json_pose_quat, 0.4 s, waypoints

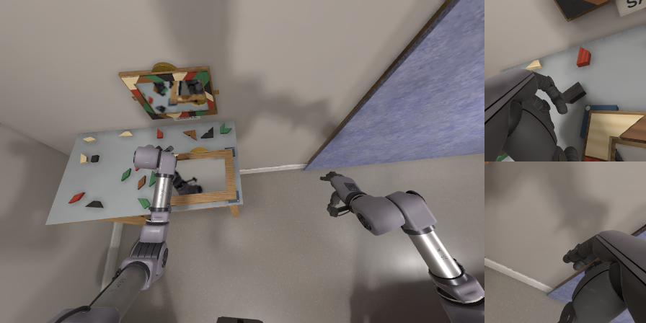R 396 -305 140, 0 0 -100, 100 0 0, 96, tips 15 -12 123, 26 105 124, 5 106 125, -16 106 122, -40 102 103. L 527 413 52, 0 0 -100, -67 -74 0, 26, tips 15 -18 109, 23 -75 110, 5 -43 74, -11 -40 66, -27 -37 60. Base. Head 4 65. Camera 220 4 759, 42 3 -91, 7 -100 0
{"right": {"position": [0.396, -0.305, 0.140], "rotation": [0.000, -0.707, -0.707, 0.000], "gripper": 0.096, "thumb": [0.015, -0.012, 0.123], "index": [0.026, 0.105, 0.124], "middle": [0.005, 0.106, 0.125], "ring": [-0.016, 0.106, 0.122], "little": [-0.040, 0.102, 0.103]}, "left": {"position": [0.527, 0.413, 0.052], "rotation": [0.001, 0.933, -0.361, -0.001], "gripper": 0.026, "thumb": [0.015, -0.018, 0.109], "index": [0.023, -0.075, 0.110], "middle": [0.005, -0.043, 0.074], "ring": [-0.011, -0.040, 0.066], "little": [-0.027, -0.037, 0.060]}, "base": [0.000, 0.000, 0.000], "head": [0.068, 1.140]}

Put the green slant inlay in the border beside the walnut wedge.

{"left": {"position": [0.477, 0.511, 0.051], "rotation": [0.000, 0.999, -0.048, -0.003], "thumb": [0.015, -0.018, 0.108], "index": [0.024, -0.074, 0.110], "ring": [-0.012, -0.040, 0.065]}}
